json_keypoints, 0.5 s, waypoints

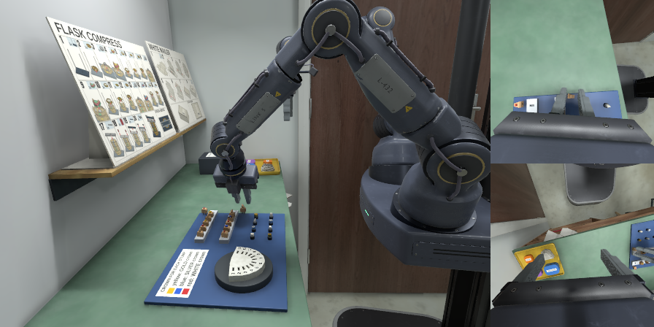R 411 -204 258, 0 0 -100, 0 100 0, 110. L 518 88 55, -2 -50 -87, -100 3 0, 21. Camera 325 804 368, 24 -93 -27, -97 -23 -5
{"right": {"points": [411.5, -204.0, 378.0, 411.2, -268.9, 258.0, 411.2, -138.9, 258.1]}, "left": {"points": [520.3, 147.2, 159.6, 497.1, 88.3, 55.5, 538.5, 86.9, 55.3]}}

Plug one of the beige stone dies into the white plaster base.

{"right": {"points": [410.6, -204.4, 378.4, 410.4, -269.4, 258.4, 410.4, -139.4, 258.4]}, "left": {"points": [520.3, 149.0, 142.7, 497.5, 89.3, 39.0, 538.9, 88.2, 38.8]}}
